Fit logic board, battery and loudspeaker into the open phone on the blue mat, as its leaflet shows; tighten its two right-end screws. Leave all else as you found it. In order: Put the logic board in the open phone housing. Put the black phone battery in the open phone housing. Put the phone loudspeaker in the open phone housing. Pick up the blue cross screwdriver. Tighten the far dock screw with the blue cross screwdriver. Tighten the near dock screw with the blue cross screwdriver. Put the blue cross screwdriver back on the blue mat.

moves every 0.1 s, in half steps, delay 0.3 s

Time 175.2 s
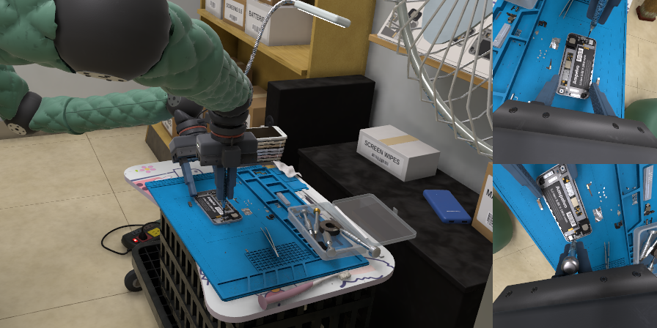C526 R497640500500600500593500537010e466530390 L488651525530574440411499455056e360642607

R498496496502392499500
R498496496502390499500e500508500
R500496496499394498500
R500498496499390498500e501502506
R500500496500394500500
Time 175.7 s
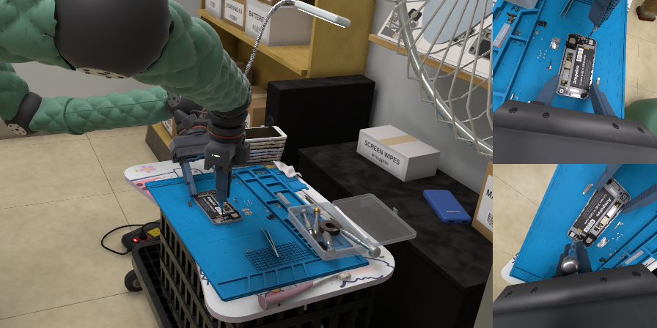C526 R496640499500600500519500598010e466530390 L488651525530574439411499455056e360642607

R501500497500406500500e502510504
R501502497500428500500
R499500498500458500500
R498502496500484500500
R499502498
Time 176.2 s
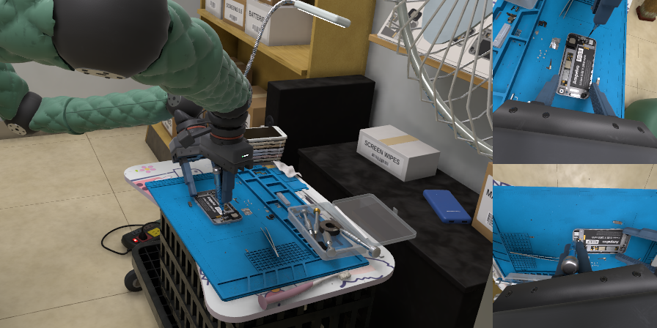C526 R497640499500600500430500572010e466529389 L488651525530574439411499455056e360642607

hold
R497500499500514500500
R497500499502532499500e503508505
R498500501502556499500
R496500502501572502500e504510507
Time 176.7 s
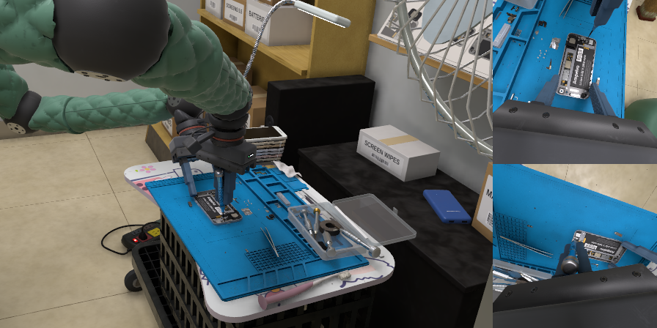C526 R497641498500600500418500557010e466530389 L488651525530574440410499455056e360641607

R496500502501582502500
R496500502500584500500e502510508
R498500501500586500500
R499500503501584502500e502510508
R499500503503582501500
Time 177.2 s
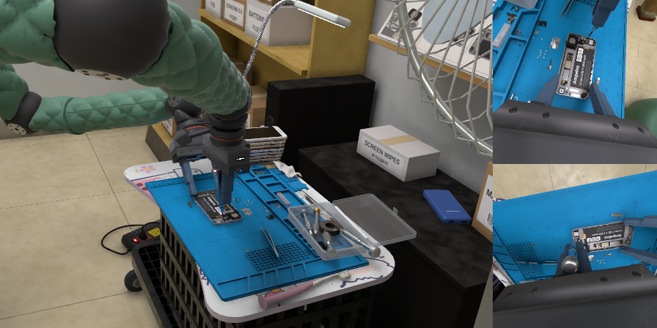C526 R497641499500600500451500587010e466530390 L488651525530574440411499455056e360642607

R499500503500582500500
R498500501500586500500e502510508
R498500501500584500500
R500500500500584500500e502508508
R500500500501584502500
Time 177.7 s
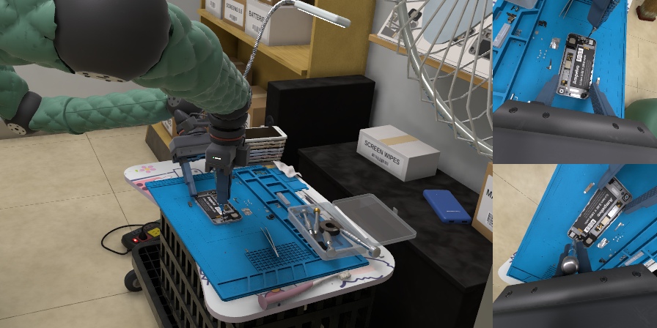C526 R497641499500600500534500594010e466531390 L488651525530574440411499455056e360642607

R500500500503584501500
R500500500502582499500e502510508
R500500500500570500500
R500500500501552502500
R500498500501530502500
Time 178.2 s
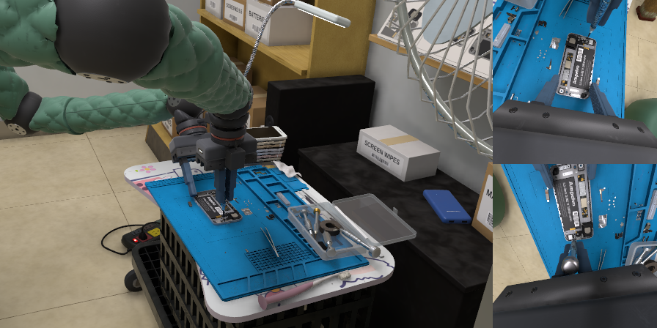C526 R497641500500600500591500542010e466531390 L488651525530574440410499455056e360642607

hold
hold
R497498499
R497496499
R496494502
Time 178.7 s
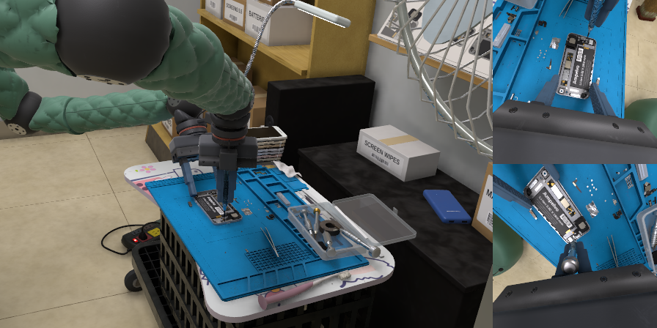C526 R498641500500600500600500503010e466531391 L488651525530574440410499455056e360642607

R496492502
R498494501
R499498498
R499500498
R499500498
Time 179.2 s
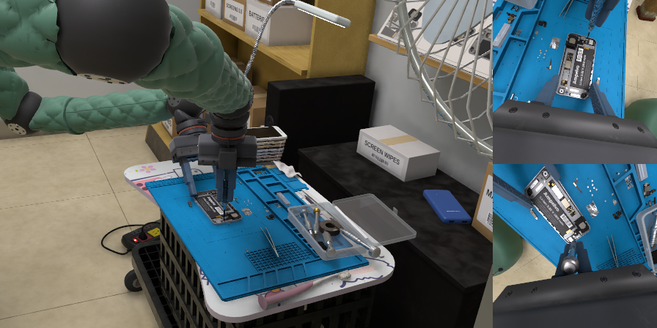C526 R497641500500600500600500504010e466531391 L488651525530574440410499455056e360642607

R499500498
R499500498500508500500
R499500498500522500500
R499500498500540500500e502504508
R502500499500560500500
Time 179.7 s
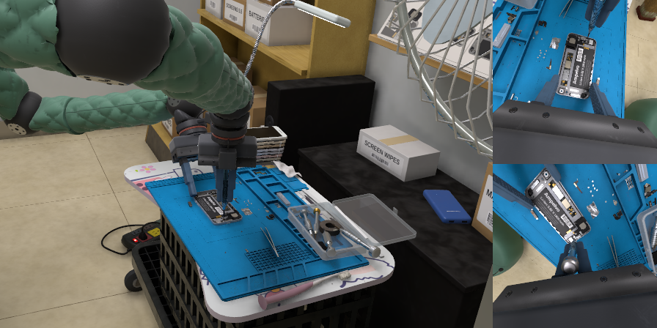C526 R497641500500600500600500504010e466531390 L488651525530574440410499455056e360642607

R502500499500572500500
R501500497500576500500e502510504
R500500496500578500500 Le503496496
R500500496500576500500
R501500497500576500500
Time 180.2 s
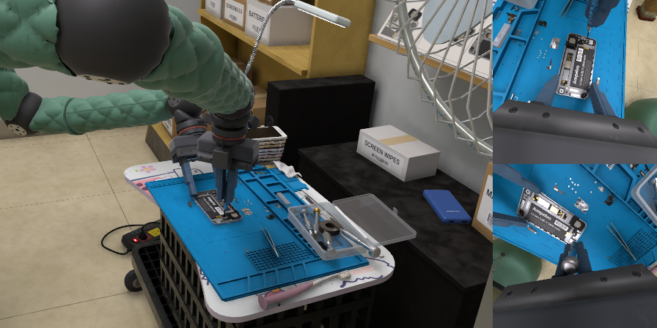C526 R498641500500600500593500462010e466532390 L488651525530574440410499455056e360643607

R499500498500576500500
R498500496500578500500e502510504
R498500496500576500500 Le504502495
R498500496500574500500
R498500496500574500500
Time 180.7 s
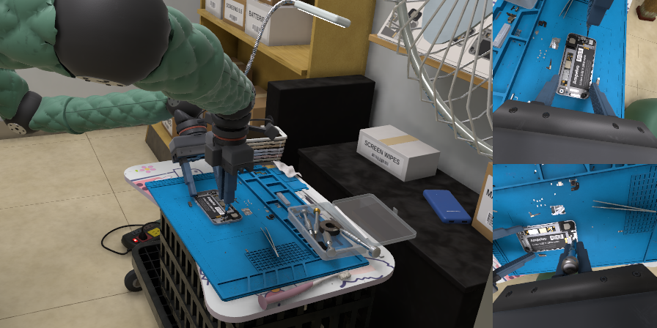C526 R498641500500600500545500411010e466532390 L488651525530574440410499455056e360642607

R498500496500576500500
R498500496501576502500e500514500
R498500496503576501500
R496500497500574500500
R496500497500576500500e501508506
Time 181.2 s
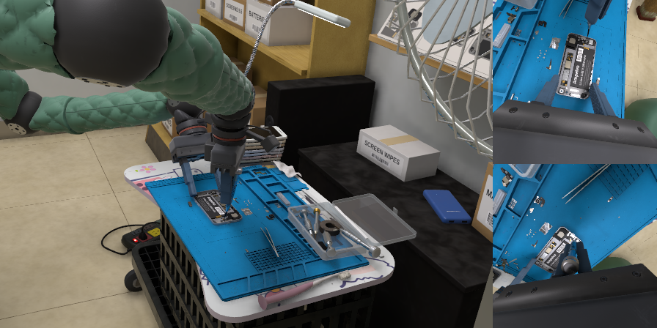C526 R498641499500600500483500402010e466532389 L488651525530574440410499455056e360642607

R496500497500576500500 Le502496495
R496500497502568499500
R496500497500554500500e500510500
R499498498501536502500
R499496498500516500500
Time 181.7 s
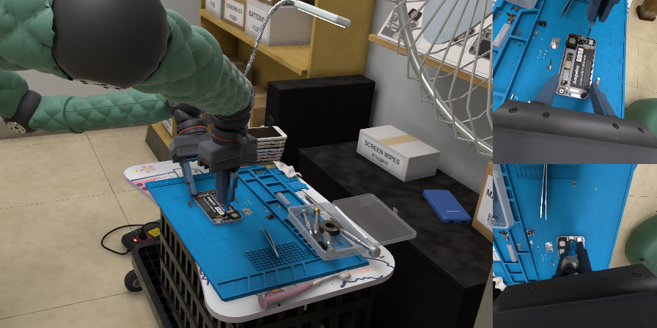C526 R498641499500600500418500442010e465532389 L488651525530574440410500456056e360641607

R499492498
R500488500500500500500
R500488500
hold
hold
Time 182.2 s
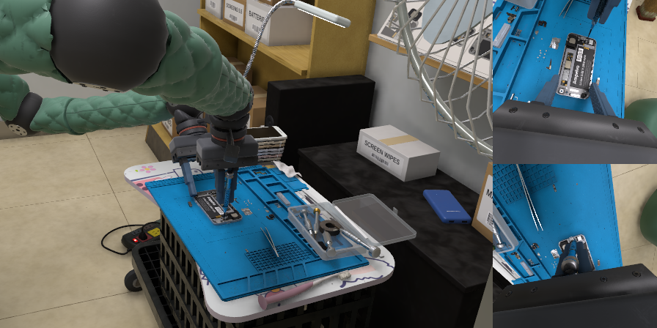C526 R497641498500600500405500467010e465532388 L488651525530574440410499455056e360643608

hold
R499498498500476500500
R499500498500448500500e502506508
R500500500500420500500
R501498502502402499500e502504508
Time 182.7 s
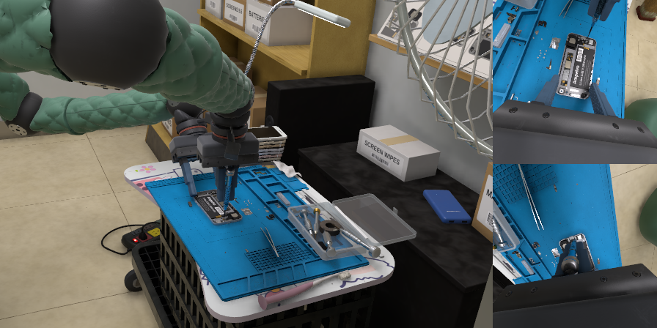C526 R498640498500600500406500466010e465532388 L488651525530574440410499455056e360643608

R501498502500396500500
R501496502499392498500e502504508
R499498503500390500500
R499496503500392500500e504504512
R499496503500392500500
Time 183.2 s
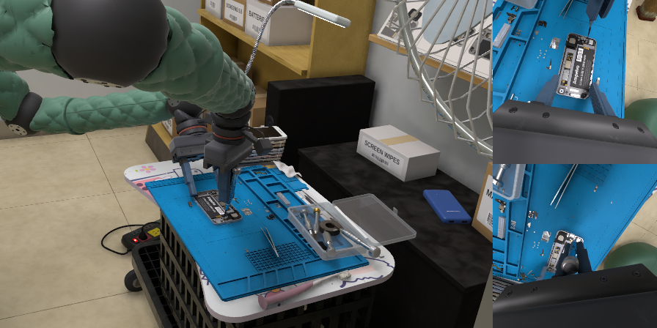C526 R498640499500600500462500408010e465532389 L488651525530574440410499455056e360643608

R498496501502394499500e502504508
R496500500500394500500
R496496502499392498500
R496498502499392498500e502506508
R496496502500392500500
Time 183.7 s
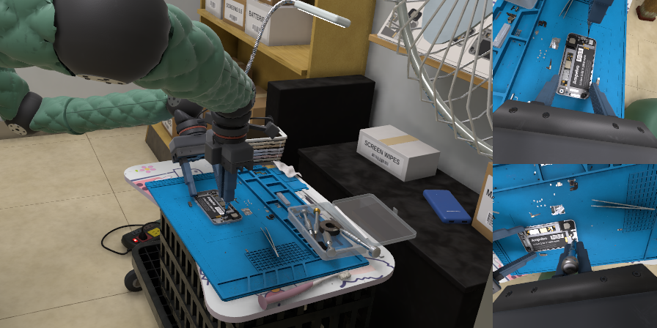C526 R498640500500600500559500419010e466531390 L488651525530574440410499455056e360642608

R496496500500392500500e502504508
R495498498500392500500
R495496498502392499500e503504505
R496498497502392499500
R496496497499392498500e503506505
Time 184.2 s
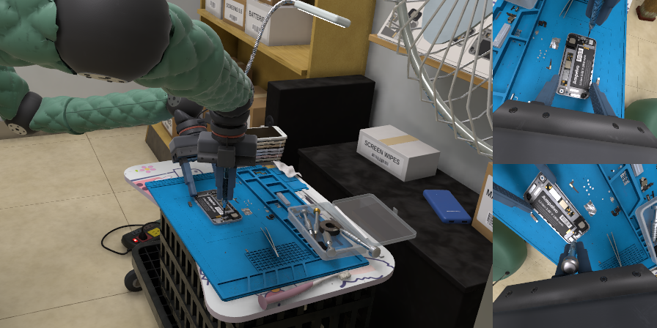C526 R497640500500600500600500506010e466531390 L488651525530574440410499455056e360642607

R495498496499392498500
R498496496500394500500e502506504
R498496496500392500500
R498496496500392500500e502504504
R497498495500394500500
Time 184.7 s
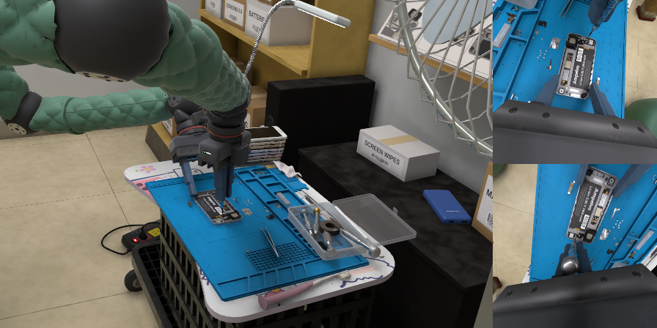C526 R496640500500600500548500588010e466530390 L488651525530574439410499455056e360642607

R500498496500390500500e502506504
R500500496502394499500
R501500497502408499500e502508504
R501502497500430500500
R499500498500458500500
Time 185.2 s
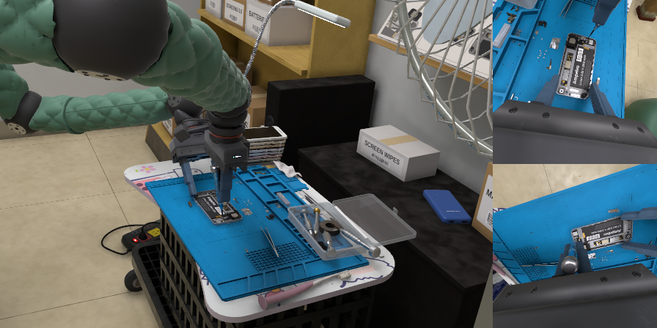C526 R496640499500600500451500587010e466530389 L488651525530574440410499455056e360642607

R499502498500484500500
hold
hold
R497498499500514500500
R497498499500532500500e504504507
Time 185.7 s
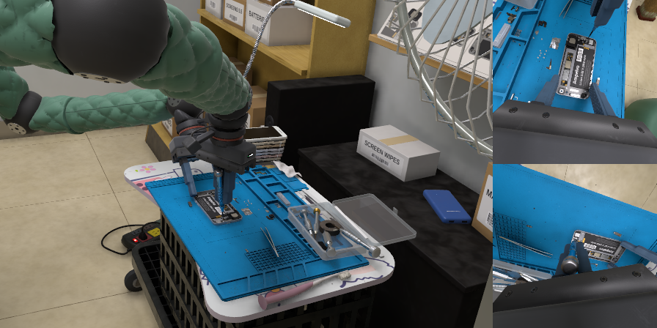C526 R497641499500600500418500557010e465531389 L488651525530574440410499455056e360642607

R497498499500554500500
R498498501500572500500
R498498501500580500500e502510508
R498498501500582500500
R498498501500582500500e502508508
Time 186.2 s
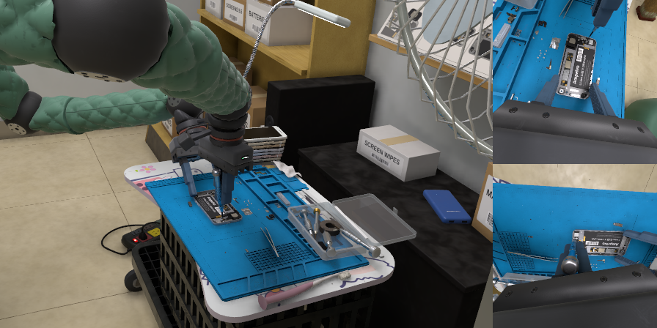C526 R496641499500600500439500579010e465530389 L488651525530574439410499455056e360642607

R499498503500584500500
R499498503500584500500e502512508
R499498503500580500500
R500498500500582500500e502506508
R500498500500582500500
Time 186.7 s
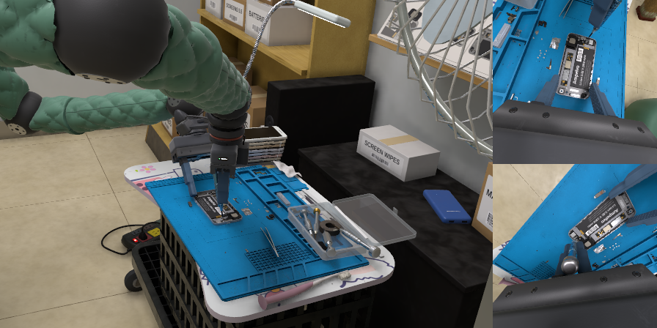C526 R496641499500600500512500599010e466531390 L488651525530574440411499455056e360642607

R500498500500568500500
R500498500500550500500
R500498500500530500500e502504508
hold
hold
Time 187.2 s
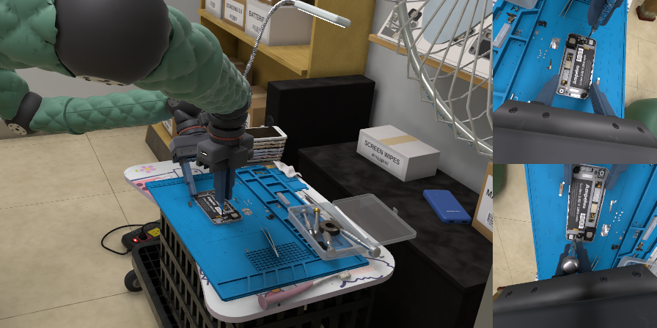C526 R497641500500600500573500568010e466531390 L488651525530574440411499455056e360642607

hold
hold
R499498498500516500500
R499498498500534500500
R502500499500554500500
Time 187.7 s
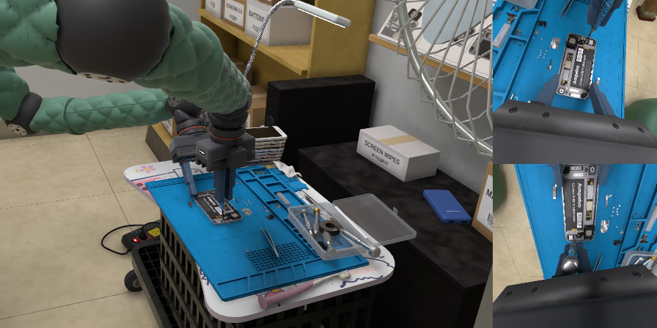C526 R497641500500600500579500562010e466531391 L488651525530574440411499455056e360642608

R502500499500570500500e501510506
R502498499500576500500
R502500499500578500500
R499500498500576500500e500510504 Le504504495
R499498498502574499500
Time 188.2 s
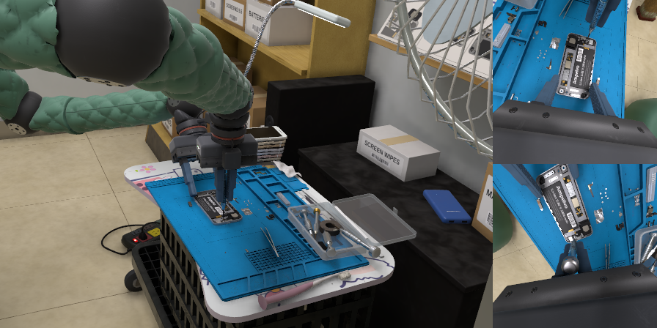C526 R497641500500600500598500521010e466532390 L488651525530574440410499455056e360642607

R499500498500576500500e501508506
R501500497500576500500 Le507504496
R501500497500576500500
R501498497500578500500e500508500
R501498497502576499500
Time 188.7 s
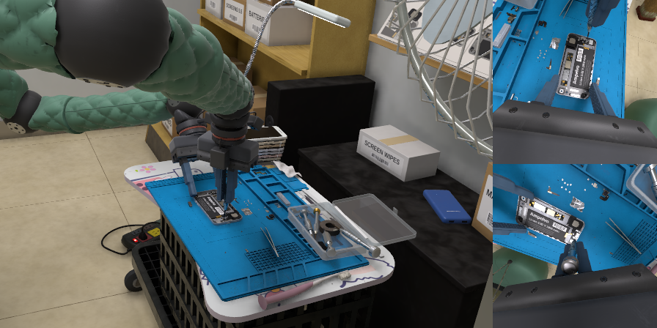C526 R498641500500600500587500451010e466532390 L488651525530574440410499455056e360641607

R499498498500578500500e501510506
R499498498501578502500
R498500496503578501500e502510504
R498500496502576499500 Le507506496
R498498496500576500500
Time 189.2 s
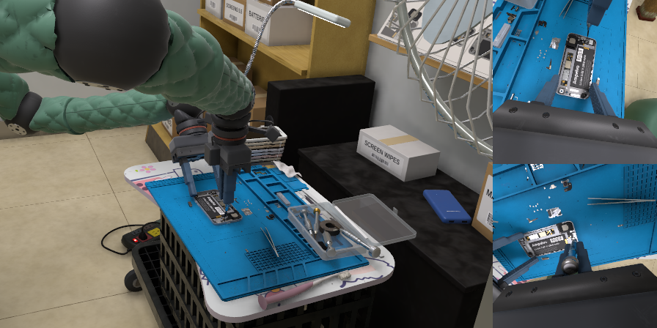C526 R498641500500600500533500406010e466533390 L488651525530574440410499455056e360642607

R498500496498578501500
R497500495500578500500
R497498495500576500500
R495498496500576500500e500508500
R496498497500576500500
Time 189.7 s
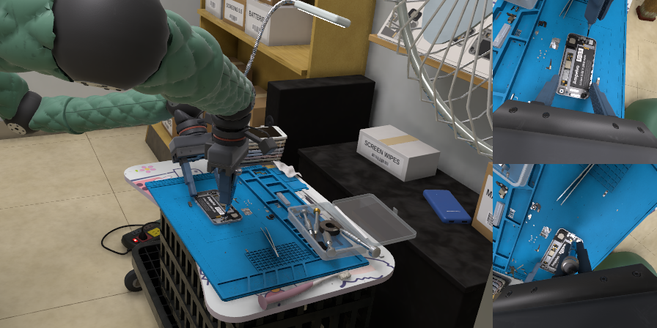C526 R498641499500600500462500408010e465533389 L488651525530574439410500455056e360642607

R496498497500574500500
R498498496501560502500e501512506
R498498496501544502500
R499496498500524500500
R497494499
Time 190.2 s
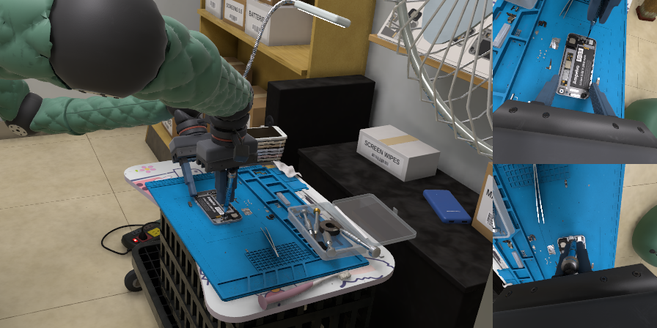C526 R497641499501600500414500449010e465534388 L488651525530574439410499455056e360643608

R499490498
R499488498
hold
hold
hold
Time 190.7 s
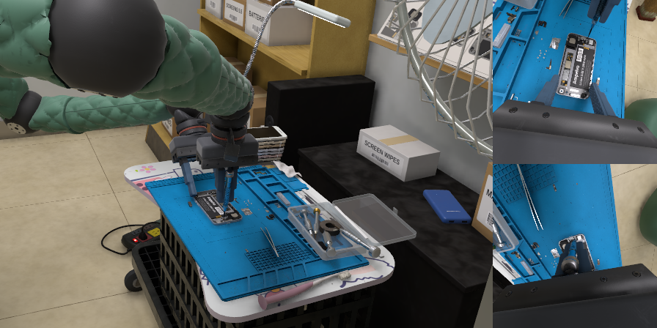C526 R497640498500600500405500467010e465534387 L488651525530574439410499455056e360641607

R500498500500476500500
R502500499500448500500e502504508
R502500499500422500500
R501498502500402500500e502502508
R501494502500394500500 Le502496495
R501496502499392498500
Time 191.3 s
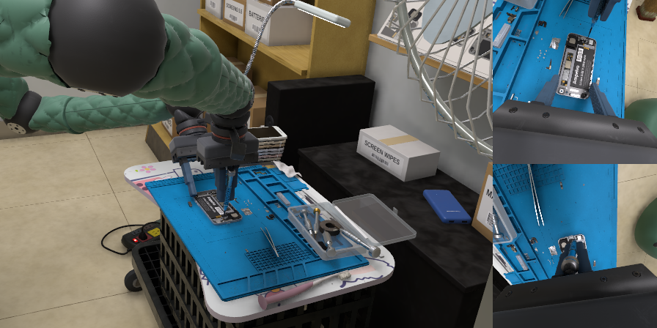C526 R498640498500600500413500451010e465533388 L488651525530574440410499455056e360642607

R501496502501392497500
R496500502500392500500e501512506
R499496503500392500500
R499496503500392500500e504504512
R496498502500392500500 Le507508496
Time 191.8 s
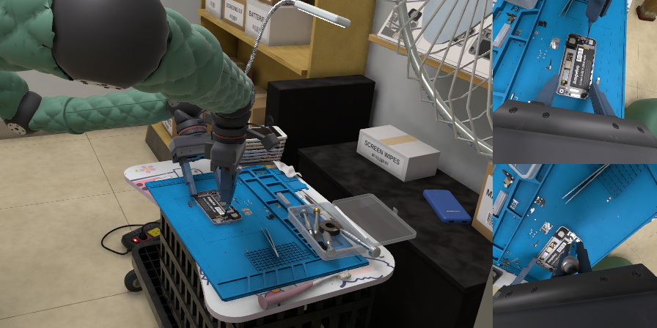C526 R498640499500600500492500400010e465533389 L488651525530574439410500455056e360642607

R496496502500394500500
R496494502499392498500
R494500501499392498500e502508508
R496496502500390500500
R497496499500394500500e502504508
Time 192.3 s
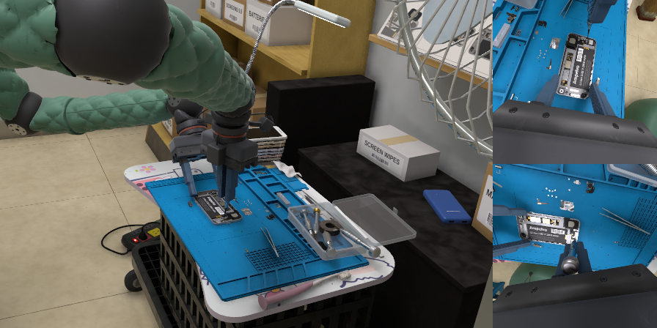C526 R498640500500600500580500440010e466531390 L488651525530574439410499455056e360642607

R496498497500394500500
R495496498502392499500e502504504
R494498497500392500500
R496496497499390498500e500504504
R498498496500394500500
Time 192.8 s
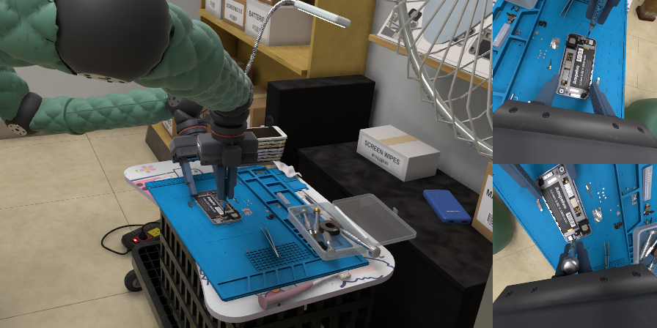C526 R497640500500600500593500536010e466531390 L488651525530574439410499455056e360642607

R497496495500392500500e501506502
R497498495500394500500
R500496496502392499500e501504502
R500498496502392499500
R500500496500394500500e502506504
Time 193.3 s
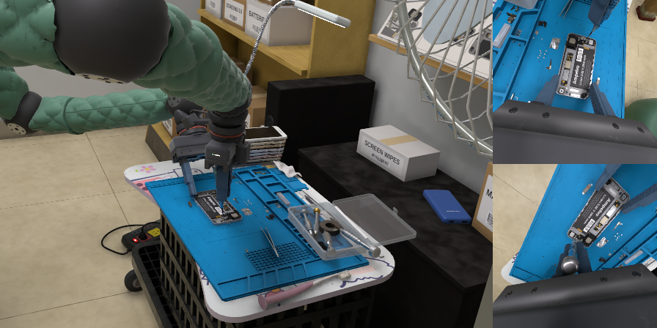C526 R496640500500600500519500598010e466531390 L488651525530574439410499455056e360642607

R500502496500410500500
R501500497500428500500
R499500498500458500500
R499502498
R499502498e502504508
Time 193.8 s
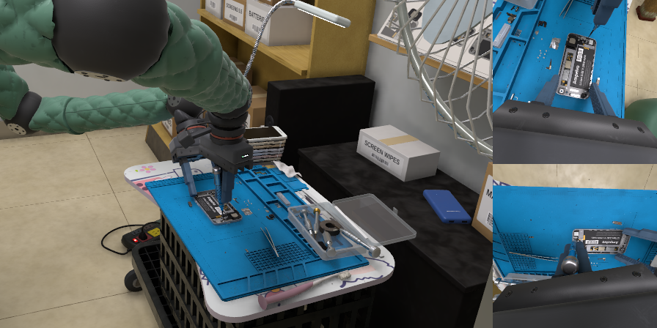C526 R497640499500600500430500572010e465530389 L488651525530574439410499455056e360642607

hold
R497500499499514498500
R498498501500532500500
R498498501500554500500
R498500501500572500500e502508508
